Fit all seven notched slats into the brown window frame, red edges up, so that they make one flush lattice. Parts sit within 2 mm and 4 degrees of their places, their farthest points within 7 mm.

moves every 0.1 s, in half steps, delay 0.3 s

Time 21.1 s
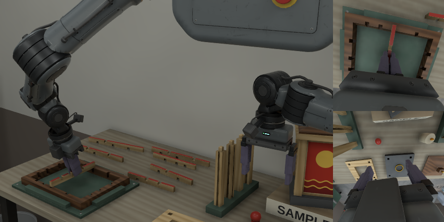C518 R559623499500600500586500449094e620580434 L431655571519595524580500439008e434549493

L500502498
L498502500
L497502504
L497502504
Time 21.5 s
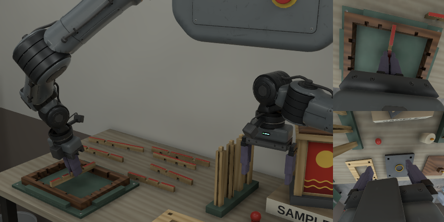C518 R559623499500600500586500449094e620580434 L432655571518595525580500440008e434549492

L498504502
L500504500
L502502500
hold
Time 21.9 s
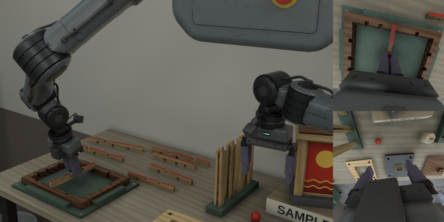C518 R559623499500600500586500449094e620580434 L431655571519595524580500439008e434549493

hold
hold
L500506500
L500512500
L500512500
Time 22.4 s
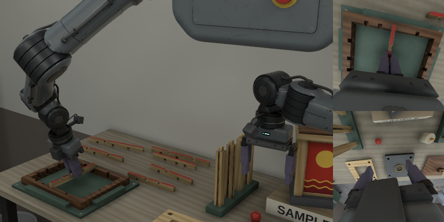C518 R559623499500600500586500449094e620580434 L431656571519595524580500439008e434550493

L500512500
L500512500
L500510500
hold
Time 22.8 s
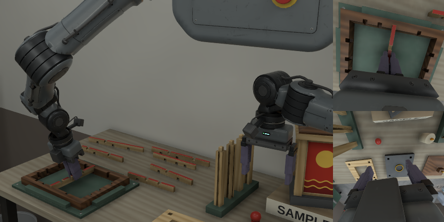C518 R559623499500600500586500449094e620580434 L431658571519595524580500439008e435550494

hold
L500506500500500500511e497498504
Le497498504
hold
hold
